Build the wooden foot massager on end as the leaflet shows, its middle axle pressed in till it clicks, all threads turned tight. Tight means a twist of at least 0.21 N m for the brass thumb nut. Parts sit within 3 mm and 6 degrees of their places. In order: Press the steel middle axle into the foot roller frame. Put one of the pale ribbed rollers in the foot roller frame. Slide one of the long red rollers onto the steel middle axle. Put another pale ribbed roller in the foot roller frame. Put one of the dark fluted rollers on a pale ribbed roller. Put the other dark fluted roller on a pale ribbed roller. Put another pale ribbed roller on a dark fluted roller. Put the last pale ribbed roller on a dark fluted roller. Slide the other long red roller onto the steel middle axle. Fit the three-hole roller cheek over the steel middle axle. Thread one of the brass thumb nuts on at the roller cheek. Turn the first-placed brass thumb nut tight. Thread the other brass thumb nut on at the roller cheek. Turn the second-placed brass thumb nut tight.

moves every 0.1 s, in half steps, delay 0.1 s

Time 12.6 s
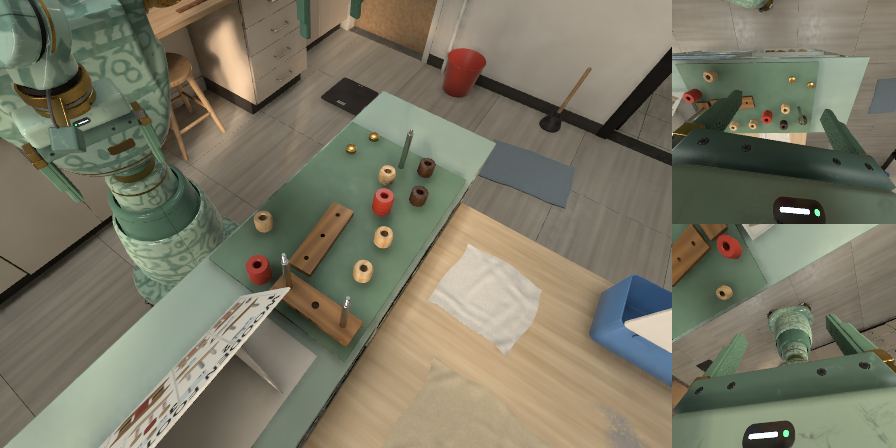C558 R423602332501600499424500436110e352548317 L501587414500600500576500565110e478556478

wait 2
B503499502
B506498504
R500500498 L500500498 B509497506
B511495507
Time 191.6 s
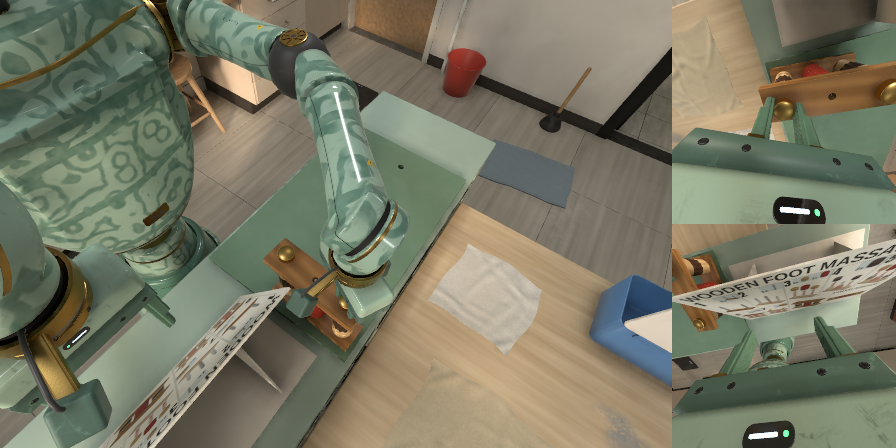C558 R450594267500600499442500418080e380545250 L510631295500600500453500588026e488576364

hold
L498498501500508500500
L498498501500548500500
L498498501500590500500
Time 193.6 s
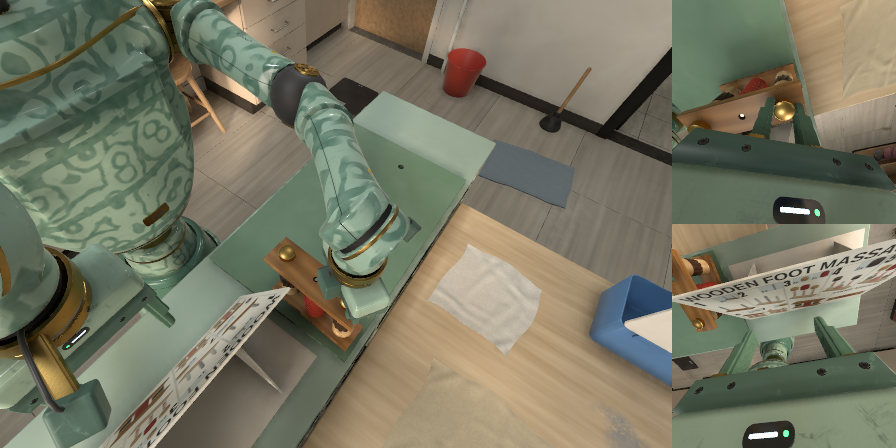C558 R450594267500600499442500418080e380546250 L509631295500600500527500404026e488588363

L502498500498616500500
L502498500498616500500
L500498500499614498500
L500498500499614498500
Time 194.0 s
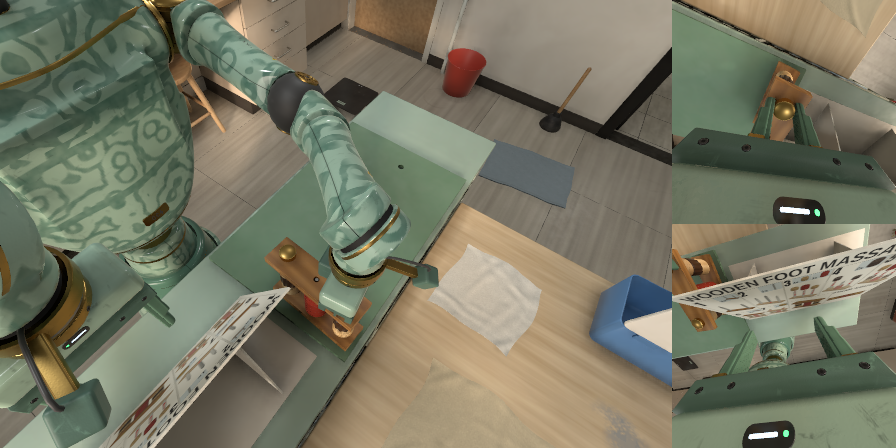C558 R450594267500600499442500418080e380545250 L509631296500600501447500415026e486591362

L500498500498616500500
L500498500498616500500
L500498500498616500500
L500498498498608500500
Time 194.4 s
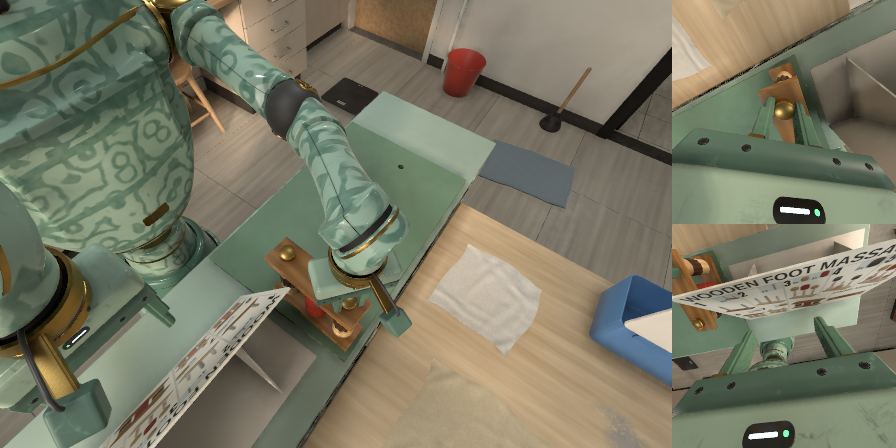C558 R450594267500600499442500418080e380546250 L509631295500600501402501482026e485594361

L500498500498570500500
hold
hold
hold
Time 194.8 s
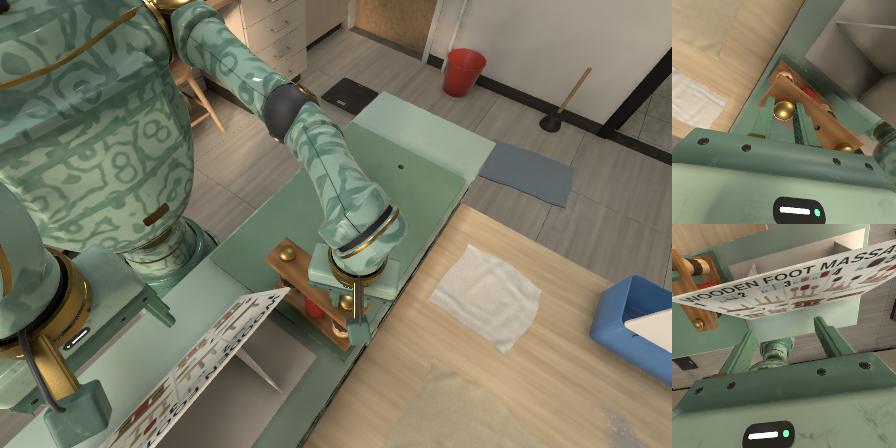C558 R450594267500600499442500418080e380546250 L509631295500600500403500523026e485595360

L500498500500500502514
hold
hold
hold
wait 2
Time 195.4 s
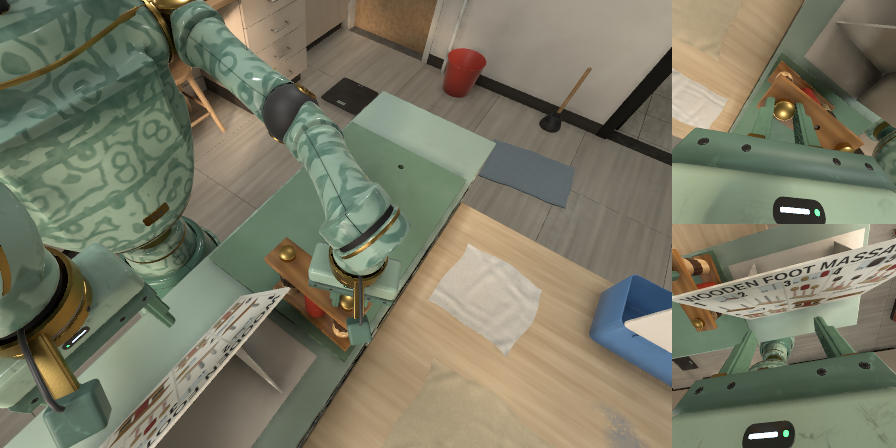C558 R450594267500600499442500418080e380546250 L509631295500600501403500524026e484595360

hold
hold
L498498501500486500500
L498500501500448500500e507492506
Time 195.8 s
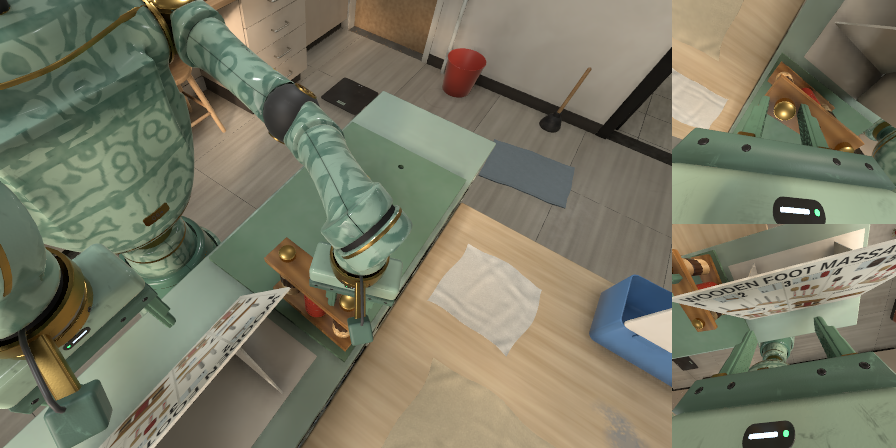C558 R450594267500600499442500418080e380546250 L510631295500600500403500523040e484595360

L500500500500410500500
L500498500500392500500
L498498501500390500500
L498498501500392500500
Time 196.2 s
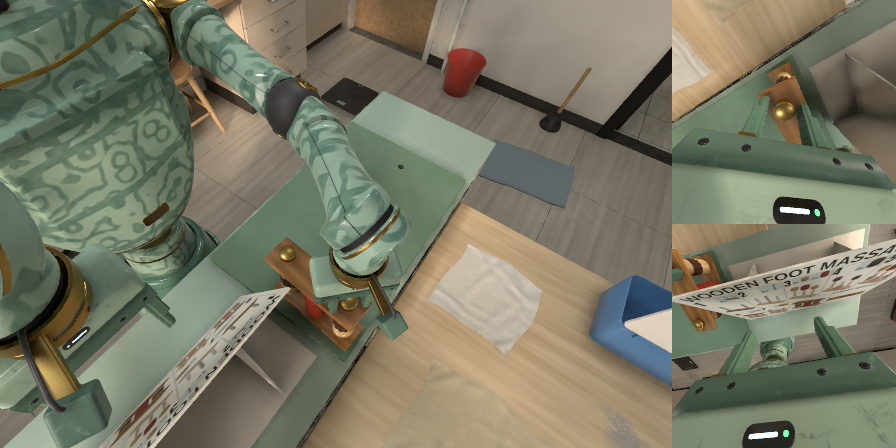C558 R450594267500600499442500418080e380545250 L509631295500600500405500470040e485593361

L500498502500392502500
L500500502501390502500
L500500502501390502500
L498500500502390500500
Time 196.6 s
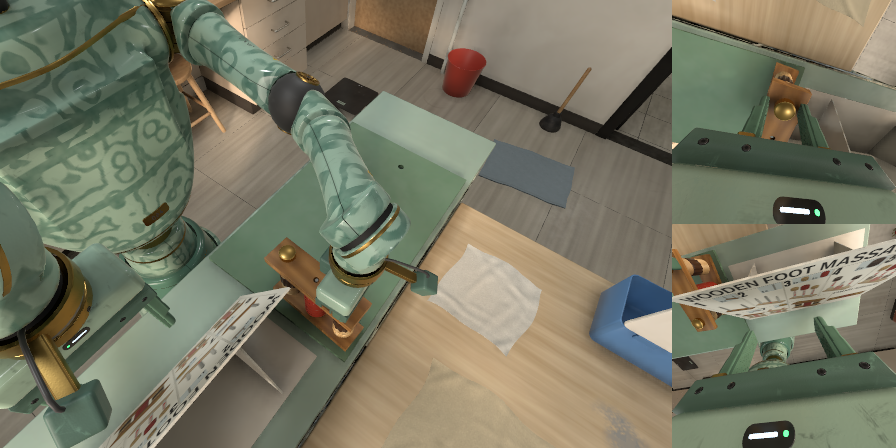C558 R450594267500600500442500418080e380545250 L509631295500600500446500416040e487591362

L498500500500390500500
L498500501500390500500
L498500501500390502500
L498500501500390502500
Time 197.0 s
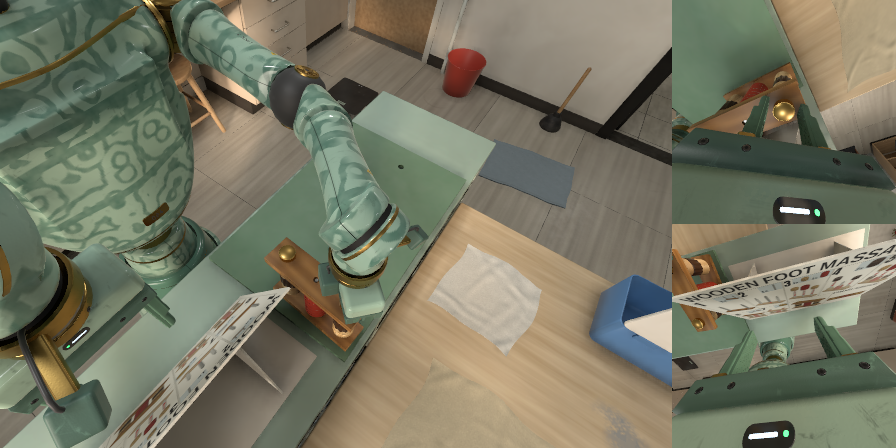C558 R450594267500600500442500418080e380545250 L510631295501600500522500402040e487589363

L498500501501390502500
L498500500501390502500
L500500500502392500500
L501500502500390500500
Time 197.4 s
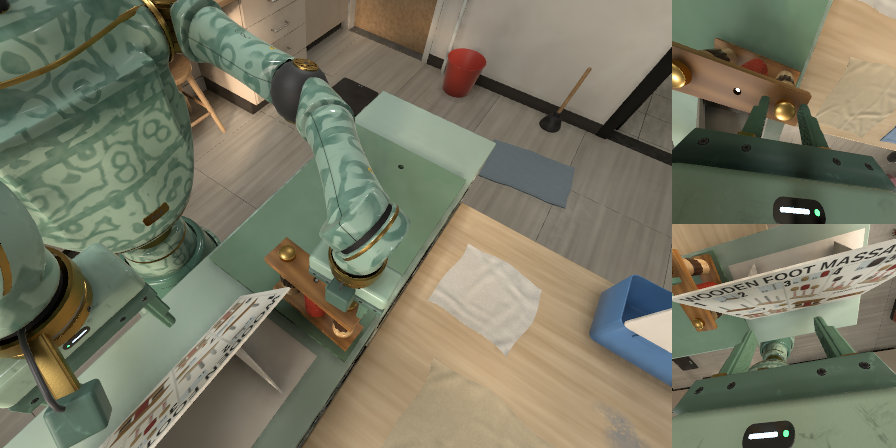C558 R450594267500600499442500418080e380545250 L509631295500600500590500456040e488586363

L501500504500390500500e507480506
L500500502500390500500
L498500501501390502500
L498500501500390502500
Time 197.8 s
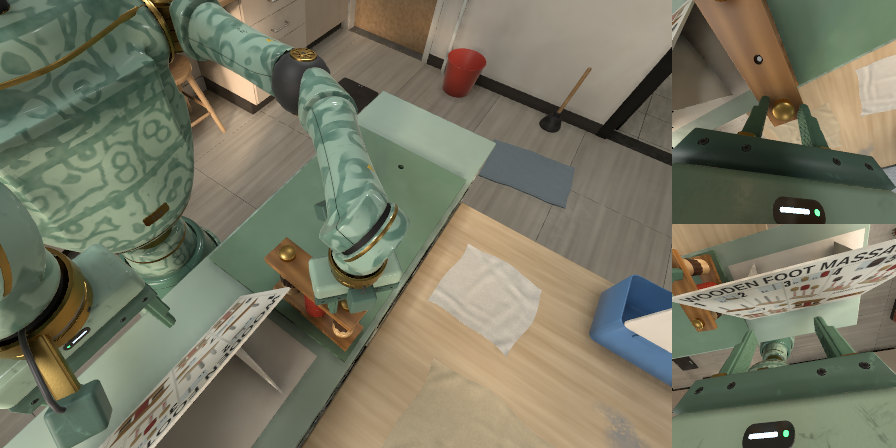C558 R450594267500600500442500418080e380546250 L510631295501600500597499524040e489583364

L498500501500390500500
L500500502500390500500
L498500501500390502500
L498500501500390502500
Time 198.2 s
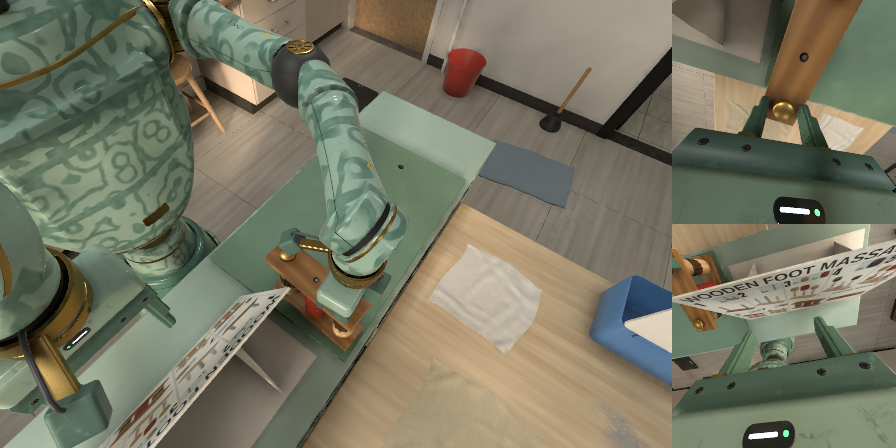C558 R450594267500600499442500418080e380545250 L510631295501600500542500591040e489580364

L498500500500404502500
L498500500500444500500
L498500501500480500500
L498500501
